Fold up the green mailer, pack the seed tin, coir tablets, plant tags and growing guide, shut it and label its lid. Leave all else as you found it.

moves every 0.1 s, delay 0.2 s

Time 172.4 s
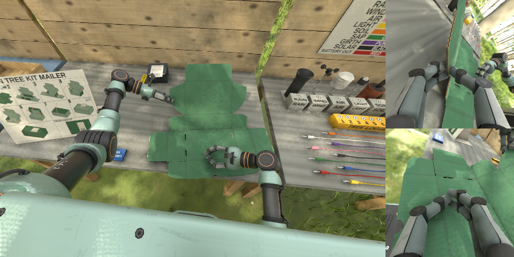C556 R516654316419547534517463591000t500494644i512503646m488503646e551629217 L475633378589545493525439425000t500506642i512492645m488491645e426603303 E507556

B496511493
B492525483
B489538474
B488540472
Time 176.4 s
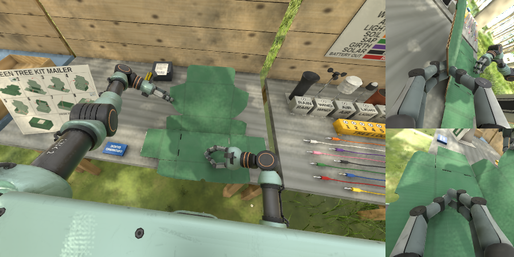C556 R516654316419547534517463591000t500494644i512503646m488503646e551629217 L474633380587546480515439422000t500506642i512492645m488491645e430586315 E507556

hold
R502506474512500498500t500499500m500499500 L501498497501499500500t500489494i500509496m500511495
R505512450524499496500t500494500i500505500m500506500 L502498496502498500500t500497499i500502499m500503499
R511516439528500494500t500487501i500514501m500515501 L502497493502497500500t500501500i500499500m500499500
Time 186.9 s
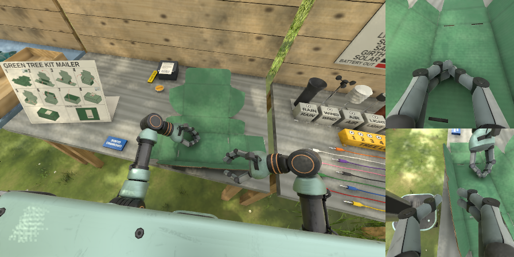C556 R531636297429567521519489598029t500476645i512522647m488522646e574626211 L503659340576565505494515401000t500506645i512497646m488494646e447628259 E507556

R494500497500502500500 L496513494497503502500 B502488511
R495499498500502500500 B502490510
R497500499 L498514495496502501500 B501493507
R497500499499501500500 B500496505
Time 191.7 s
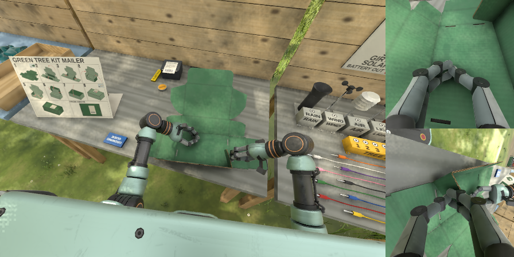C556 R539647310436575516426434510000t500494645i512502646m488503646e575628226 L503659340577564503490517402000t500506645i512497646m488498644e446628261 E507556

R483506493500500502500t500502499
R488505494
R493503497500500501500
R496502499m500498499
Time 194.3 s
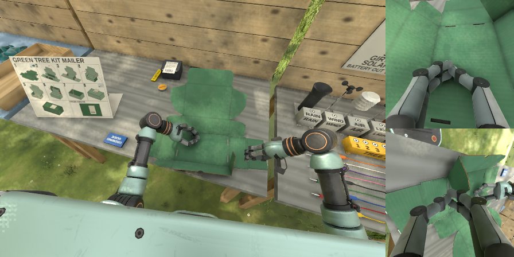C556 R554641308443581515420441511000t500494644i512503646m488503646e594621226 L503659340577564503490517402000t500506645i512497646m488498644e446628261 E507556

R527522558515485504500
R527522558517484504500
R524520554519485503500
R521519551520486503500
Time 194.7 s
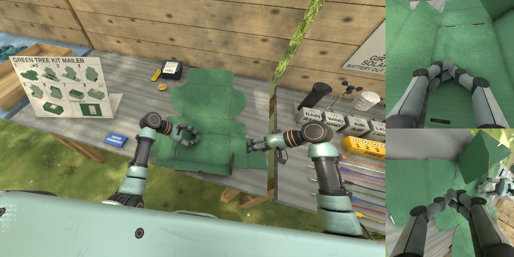C556 R561647322438576517422438493000t500494644i512503646m488503646e593621236 L503659341577564503490517402000t500506645i512497646m488497644e446628261 E507556

R517516548520486503500
R514515545521486503500
R510513542522487503500
R506511537522488502500
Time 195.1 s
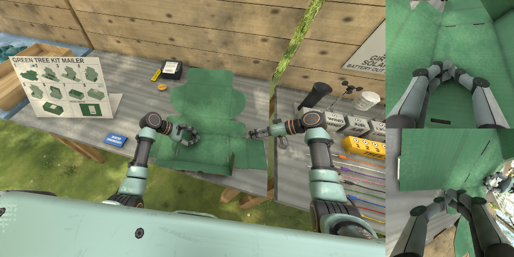C556 R570654343430568522430440461000t500494644i512503646m488503646e591617254 L503659340577564503490517402000t500506645i512497646m488498644e446628261 E507556

R497507531520489501500
R489505523516492500500
R481502512509496500500
R477498502500500501500
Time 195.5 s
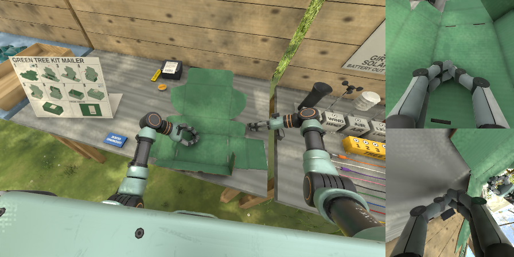C556 R573658358423557527442454433000t500494644i512503646m488503646e589609270 L503659340577564503490517402000t500506645i512497646m488498644e446628261 E507556

R481491488489505503500
R489484477481509505500
R490482473477514505500
R488484475477517504500
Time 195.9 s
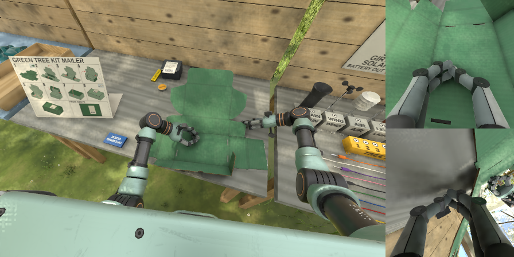C556 R566658360421555527444454431000t500494644i512502646m488503646e585611270 L503659340577564503490517402000t500506645i512497646m488498644e446628260 E507556

R483485479477520503500
R479487482477522502500
R474489486479523501500
R470492488481523500500
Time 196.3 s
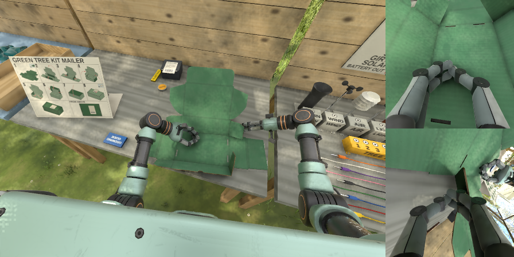C556 R561651349424559527435433465000t500494644i512502646m488503646e585619257 L502659340577564503489517402000t500506645i512497646m488498644e446628261 E507556

R464497493487520499500
R460503498493514498500
R462510505497507498500
R466514510499503498500
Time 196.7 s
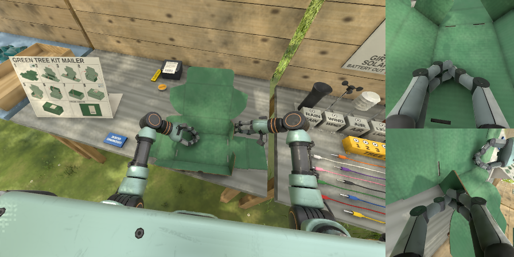C556 R549648345434567534430428504000t500494644i512502646m488503646e576625248 L503659340577564503489517402000t500506645i512497646m488498644e446628261 E507556

R475516513
R483514512
R492510508m500499500
R496505505
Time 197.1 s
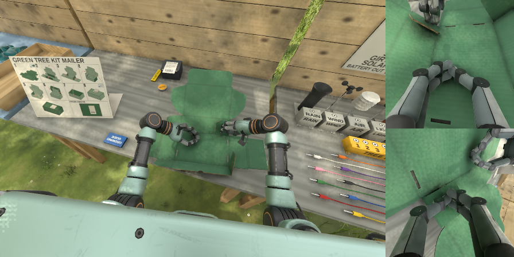C556 R536653348438569537429430511000t500494644i512503646m488502646e561627250 L503659340577564503490517402000t500506645i512497646m488498644e446628261 E507556

Rt500505498i500496498m500496498
Rt500511495i500492496m500492496
hold
Rt500512495i500491496m500491496
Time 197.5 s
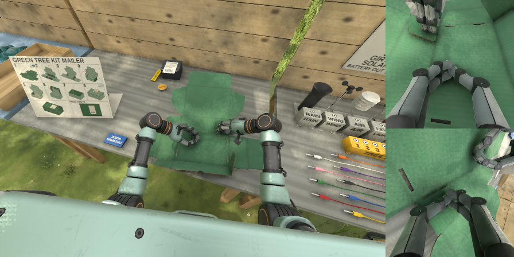C556 R533656351438569537429430511000t500495644i512503646m488503646e559626252 L503659340577564503490517402000t500506645i512497646m488498644e446628261 E507556

Rt500513493i500489495m500489495
hold
Rt500511494i500490495m500490495
Rt500513493i500489495m500489495
Rt500512493i500490495m500490495
R502498499t500507496i500494497m500494497
R511488493t500502499i500498499m500498499
R522478487500500499500t500498500i500501500m500501500
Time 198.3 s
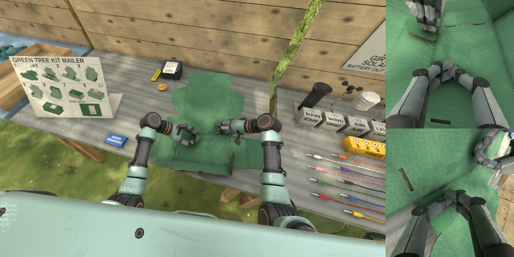C556 R533655350438569537429430511000t500497644i512502646m488502646e559626251 L503659340577564503490517402000t500506645i512497646m488498644e446628261 E507556

R536475484500500497500i500501500
R545478483499500496500
R546485483498499495500
R536492482497498496500
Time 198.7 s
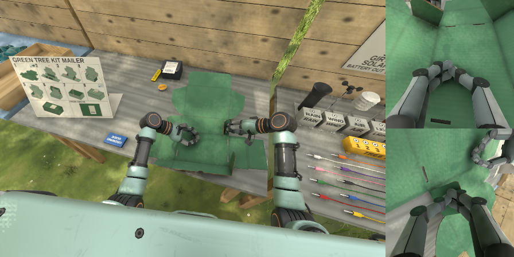C556 R545647345440571537427433511000t500495644i512503646m488503646e567627248 L503659340577563503490517402000t500506645i512497646m488498644e446628261 E507556

R503499475495495504500
R473503470494494511500m500499500
R471503478496495510500
R487501492t500501500i500499500
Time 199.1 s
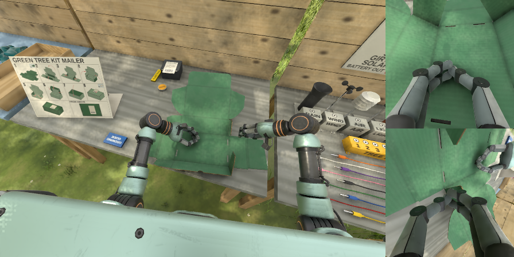C556 R552645335438572530427432511000t500495644i512503646m488503646e582624243 L502659340577564503489517402000t500506645i512497646m488498644e445628261 E507556

hold
R500501501
hold
hold
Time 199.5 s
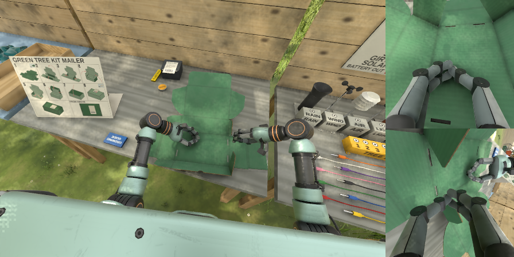C556 R547645331432568527431428510000t500495644i512503646m488503646e579626239 L503659340577564503489517402000t500506645i512497646m488498644e446628261 E507556

R499500501
R498500501
hold
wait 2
R493505502498499500500
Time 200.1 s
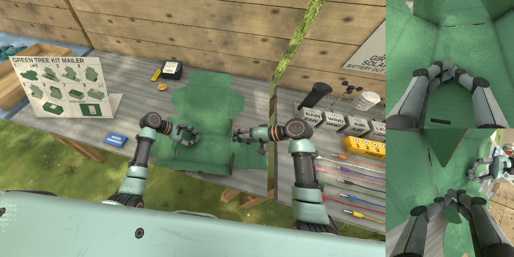C556 R547645331432569527431428510000t500495644i512503646m488503646e579626240 L503659340577564503490517402000t500506645i512497646m488498644e446628261 E507556

R486511503497497501500
R482514504496496501500
R482515504496496500500
R482514504496496500500 L497510496497499502500
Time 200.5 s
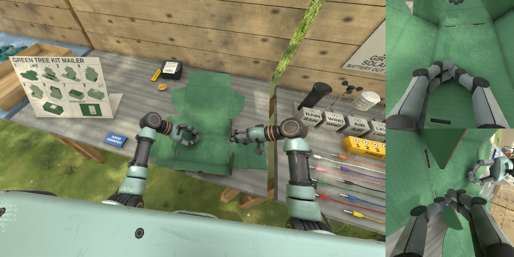C556 R543648332431569523432428510000t500495644i512503646m488503646e575627241 L503659340577564503490517402000t500506645i512497646m488498644e446628261 E507556

R483514503497496500500 L495504496497498502500
R486513503497497500500 L492494496497496502500
R489512502498498500500 L486485496498494502500
R492509500499498500500 L476482498504496503500
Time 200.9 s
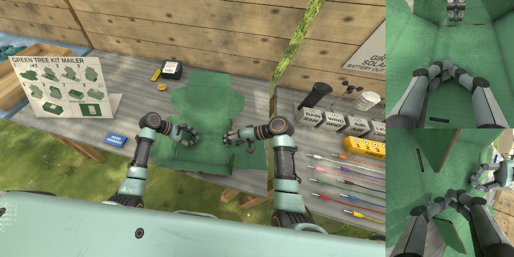C556 R536654333430569516431428510000t500495644i512503646m488503646e567627246 L502658339576565503491515402000t500506645i512497646m488496646e446628260 E507556

R496508498 L463488498510499505500
R498507499 L449495499516503506500
R498509499 L439500499520507508500
R497508500499500500500 L435498497523512510500
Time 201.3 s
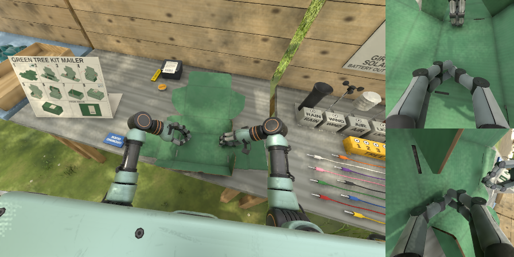C556 R534658333429569513431428510000t500495644i512503646m488503646e564627247 L490653339572568512495523403000t500506645i512497646m488497646e438629256 E507556

R497509500 L437494494525515512500
R498510500t500504498i500496498m500496498 L444490489525517512500
R499511499t500511494i500489494m500488494 L455489485523519512500
R499510499t500517489i500482490m500481490 L466492479522522512500
